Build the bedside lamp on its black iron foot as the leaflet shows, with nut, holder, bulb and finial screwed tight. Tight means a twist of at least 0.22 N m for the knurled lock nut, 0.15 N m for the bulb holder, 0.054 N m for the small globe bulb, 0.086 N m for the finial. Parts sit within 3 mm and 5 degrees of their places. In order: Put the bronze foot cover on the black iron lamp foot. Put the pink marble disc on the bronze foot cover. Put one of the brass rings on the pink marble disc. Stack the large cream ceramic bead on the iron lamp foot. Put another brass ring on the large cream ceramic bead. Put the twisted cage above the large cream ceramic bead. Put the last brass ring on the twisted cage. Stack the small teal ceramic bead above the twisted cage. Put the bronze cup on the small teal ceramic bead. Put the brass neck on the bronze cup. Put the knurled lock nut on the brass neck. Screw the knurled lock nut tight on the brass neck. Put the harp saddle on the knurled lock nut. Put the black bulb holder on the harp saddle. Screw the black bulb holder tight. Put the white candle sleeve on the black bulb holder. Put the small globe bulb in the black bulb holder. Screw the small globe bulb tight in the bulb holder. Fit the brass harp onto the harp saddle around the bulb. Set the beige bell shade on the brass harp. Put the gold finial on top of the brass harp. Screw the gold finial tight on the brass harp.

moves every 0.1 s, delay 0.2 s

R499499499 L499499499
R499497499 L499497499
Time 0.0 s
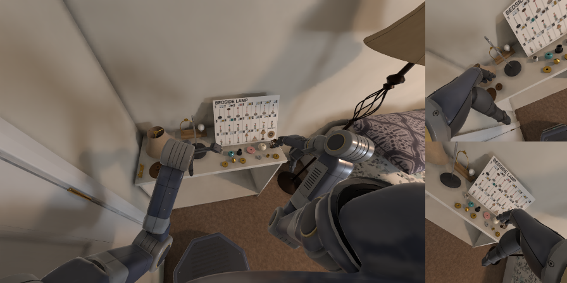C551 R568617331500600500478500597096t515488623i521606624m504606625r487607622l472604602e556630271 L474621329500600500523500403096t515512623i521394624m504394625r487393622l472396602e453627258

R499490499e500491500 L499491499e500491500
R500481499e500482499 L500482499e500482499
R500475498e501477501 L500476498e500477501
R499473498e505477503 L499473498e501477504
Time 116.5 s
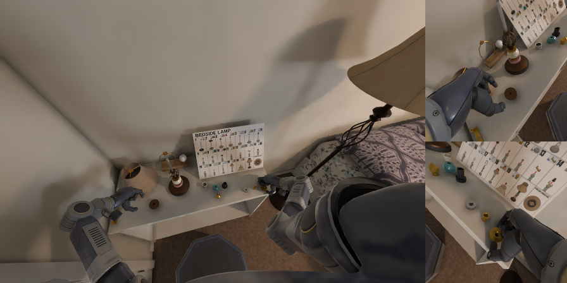C551 R573707333477596485446500584021t517521606i517570607m507544573r490540565l479539559e555631268 L411670303520598496479500402027t515482624i515424626m506456574r490460566l479461560e447632228

R500491499t500506499i501493498m500500497r500500497
R499483499t501504499i501495499m500500497r500500497l500500498
R497474500m500500497r500500497l500500498
R488469500500499500500m500500497l500500498
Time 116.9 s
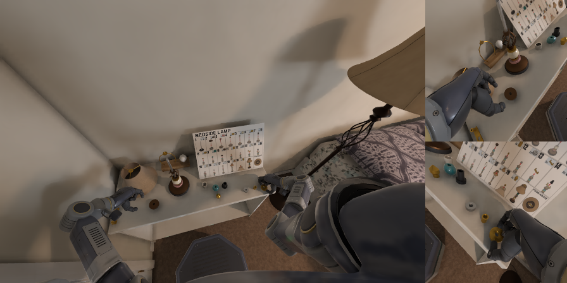C551 R573704333477596485446500584020t516522607i517570608m507544569r490540562l479539556e554631267 L411670303520598496479500402027t515482624i515424626m506456574r490460566l479461560e447632228

R474469501500498500500m500500497r500501497l500501498
R463472501500498500500i501494498m500500497l500501498
R457474501500498501500t500506498i501493497
R456475502500497501500i501492497m500501498r499501499l500501499
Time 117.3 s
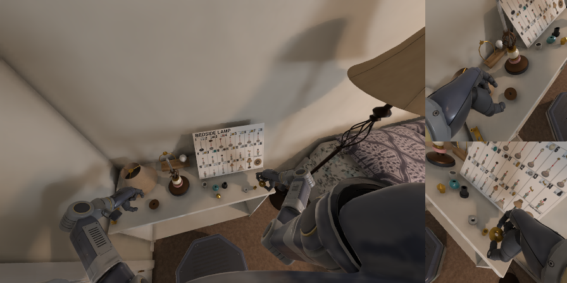C551 R565691334478596485444500583020t517522607i517570608m507544566r490540558l479540553e550632262 L411670303520598496479500402027t515482624i515424626m506456574r490460566l479461560e447632228

R456475502500497500500i501493497r499501499l500501499
R456475502500497500500t500504498i501494498
R456475502500497501500i501495498r500501499
R456476502500497501500r500502499
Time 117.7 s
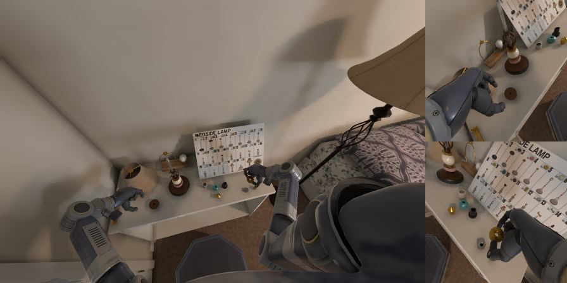C551 R548681335478596484441500581020t517522607i517570608m507545563r490541557l478541552e545632255 L412670303520598496479500402027t515482624i515424626m506456574r490460566l479461560e447632228

R456475502t500503499
R457475502500498501500r500501500
R457475502500497501500
R457475502500497500500
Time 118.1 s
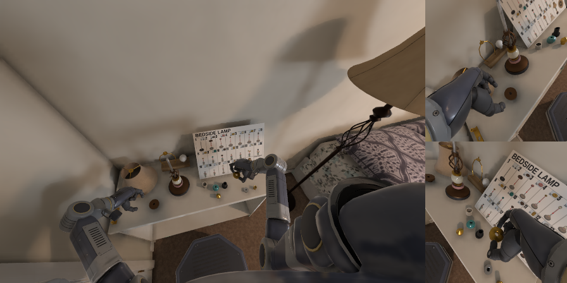C551 R526669336479596483438500578020t517522607i517570608m507545563r490543556l478541551e545632251 L412670303520598496479500402027t515482624i515424626m506456574r490460566l479461560e447632228

R456475502500497500500
R456475502500497500500
R456475502501497501500
R457475501500498501500
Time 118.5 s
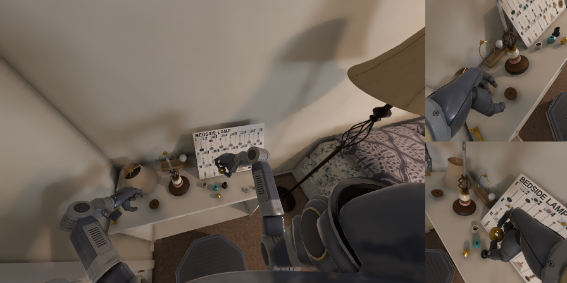C551 R507658337480596481434501575020t517522607i517570608m507545563r490543556l478541551e547632255 L412670303520598496479500402027t515482624i515424626m506456574r490460566l479461560e447632228

R457475502500498500500
R456475502500497500500
R457475502500497501500
R457475502501497501500
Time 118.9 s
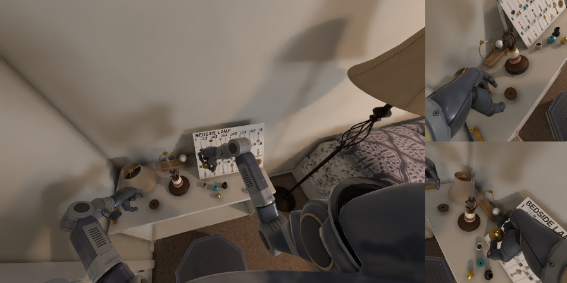C551 R487647339481596481431501573020t517522607i517570608m507545563r490543556l478541551e548631267 L412670303520598496479500402027t515482624i515424626m506456574r490460566l479461560e447632228

R457475502
R457475501500498500500e487485537
R458475501500497500500
R464478502500497501500t500504498i501493498
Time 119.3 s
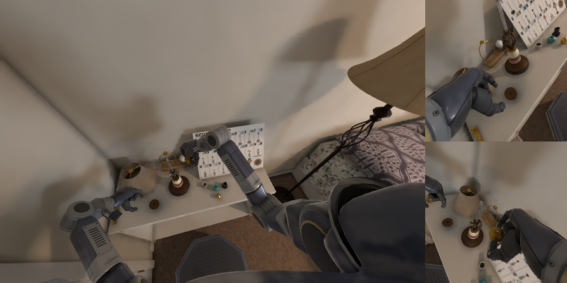C551 R468637340481596480429500570020t517522607i517570608m507545563r490543556l478541551e544628282 L412670303520598496479500402027t515482624i515424626m506456574r490460566l479461560e448632228

R472484501t500505498
R483489500t500506498i501492497r500500499
R493494499t500503499i501494498
hold
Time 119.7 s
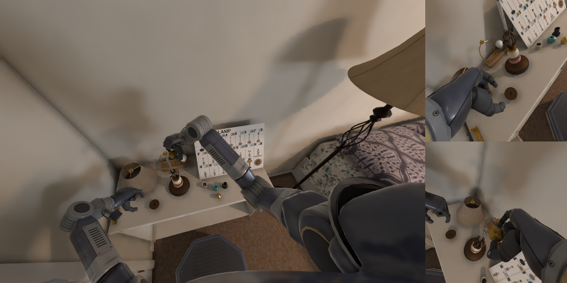C551 R453629340482596479426501567020t517522606i517570608m507545563r490543556l478541551e537621295 L412671302520598496479500402027t515482624i515424626m506456574r490460566l479461560e448632228

R501499499
Rr500500501
hold
hold
hold
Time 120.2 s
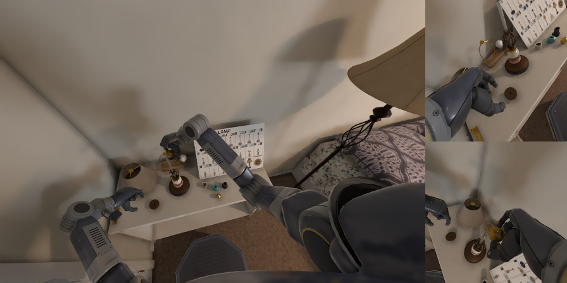C551 R452628340481596479426500568020t517522607i517570608m507545563r490543556l478541551e536620296 L412670303520598496479500402027t515482624i515424626m506456574r490460566l479461560e448632228

hold
R502499499
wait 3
R495500493
R490501488
